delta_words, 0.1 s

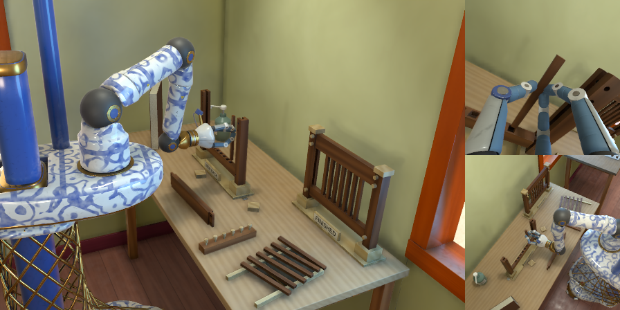R 25 713 1662, 87 2 49, 49 -2 -87, 9, tips 0 -18 146, 7 7 144, -7 7 143. Base. Camera 1635, 2 44 90, 100 -4 0

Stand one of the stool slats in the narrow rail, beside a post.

R left 1 down 2 near 1 ccw 2 close 9t500509496i497493497m503494497 B500500500
